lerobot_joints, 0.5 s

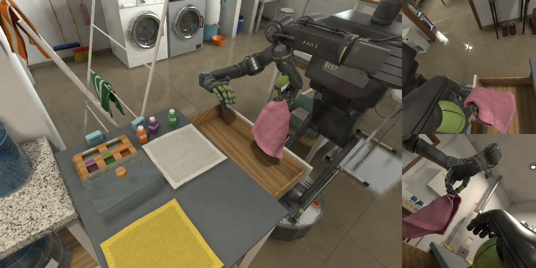R joints 1 39 5 85 138 -80 -92, 405 -256 945, 27 84 -47, 14 45 88, 70, tips 15 4 124, 21 89 125, 4 90 125, -12 89 121, -28 92 108. L joints 105 -8 -93 78 114 -112 -147, 380 -68 1070, 20 -12 -97, 53 -82 21, 0, tips 25 -54 117, 19 -68 125, 5 -38 121, -13 -50 121, -28 -52 109. Torso joints 447. Base. Camera 982 231 1495, -48 -53 -70, -78 62 6
{"right_j1.pos": 0.6, "right_j2.pos": 39.1, "right_j3.pos": 5.4, "right_j4.pos": 85.3, "right_j5.pos": 137.7, "right_j6.pos": -79.9, "right_j7.pos": -91.6, "right_grip.pos": 73, "right_thumb_x.pos": 15.3, "right_thumb_y.pos": 4.3, "right_thumb_z.pos": 124.2, "right_index_x.pos": 20.7, "right_index_y.pos": 89.3, "right_index_z.pos": 125.2, "right_middle_x.pos": 3.6, "right_middle_y.pos": 89.6, "right_middle_z.pos": 124.8, "right_ring_x.pos": -12.1, "right_ring_y.pos": 89.4, "right_ring_z.pos": 121.5, "right_little_x.pos": -27.7, "right_little_y.pos": 91.5, "right_little_z.pos": 108.4, "left_j1.pos": 105.2, "left_j2.pos": -8.3, "left_j3.pos": -93.1, "left_j4.pos": 78.2, "left_j5.pos": 113.6, "left_j6.pos": -112.2, "left_j7.pos": -147.2, "left_grip.pos": 0, "left_thumb_x.pos": 25.3, "left_thumb_y.pos": -54.1, "left_thumb_z.pos": 116.6, "left_index_x.pos": 19.4, "left_index_y.pos": -67.7, "left_index_z.pos": 124.5, "left_middle_x.pos": 5.0, "left_middle_y.pos": -38.3, "left_middle_z.pos": 120.6, "left_ring_x.pos": -13.0, "left_ring_y.pos": -50.0, "left_ring_z.pos": 121.4, "left_little_x.pos": -27.8, "left_little_y.pos": -52.3, "left_little_z.pos": 109.5, "t1.pos": 447.2, "forward.pos": 0.0, "left.pos": 0.0, "turn_left.pos": 0.0}

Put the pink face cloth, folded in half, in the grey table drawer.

{"right_j1.pos": 0.6, "right_j2.pos": 39.1, "right_j3.pos": 5.4, "right_j4.pos": 85.3, "right_j5.pos": 137.7, "right_j6.pos": -79.9, "right_j7.pos": -91.6, "right_grip.pos": 73, "right_thumb_x.pos": 15.3, "right_thumb_y.pos": 4.0, "right_thumb_z.pos": 124.2, "right_index_x.pos": 20.6, "right_index_y.pos": 89.5, "right_index_z.pos": 125.2, "right_middle_x.pos": 3.7, "right_middle_y.pos": 89.6, "right_middle_z.pos": 124.8, "right_ring_x.pos": -12.1, "right_ring_y.pos": 89.1, "right_ring_z.pos": 121.5, "right_little_x.pos": -27.1, "right_little_y.pos": 91.1, "right_little_z.pos": 108.5, "left_j1.pos": 105.5, "left_j2.pos": -8.3, "left_j3.pos": -93.4, "left_j4.pos": 77.6, "left_j5.pos": 114.5, "left_j6.pos": -112.0, "left_j7.pos": -146.0, "left_grip.pos": 0, "left_thumb_x.pos": 19.6, "left_thumb_y.pos": -67.2, "left_thumb_z.pos": 108.8, "left_index_x.pos": 20.3, "left_index_y.pos": -53.0, "left_index_z.pos": 120.5, "left_middle_x.pos": 4.9, "left_middle_y.pos": -36.9, "left_middle_z.pos": 119.0, "left_ring_x.pos": -13.0, "left_ring_y.pos": -50.0, "left_ring_z.pos": 121.4, "left_little_x.pos": -27.8, "left_little_y.pos": -52.7, "left_little_z.pos": 109.5, "t1.pos": 447.1, "forward.pos": -0.1, "left.pos": 0.0, "turn_left.pos": 0.0}
